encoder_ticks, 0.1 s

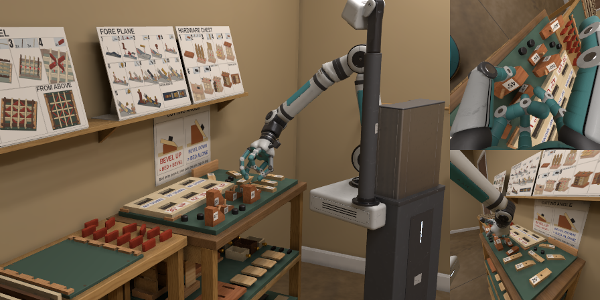R joints -24 0 132 58 54 -32, 355 322 935, -16 68 -71, 96 28 6, 43, tips 0 -39 147, 110 -35 131, 14 20 147, -14 20 147, 20 7 93. Torso joints 541. Base. Camera -1106 1687 1473, 74 -63 -22, -65 -76 0
1773,2053,3553,2707,2665,1680,43,0,-39,147,110,-35,131,14,20,147,-14,20,147,20,7,93,541,0,0,2048

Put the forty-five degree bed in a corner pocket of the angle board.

1772,2063,3556,2716,2657,1667,42,0,-39,146,111,-36,129,14,20,147,-14,20,147,20,7,94,541,0,0,2048
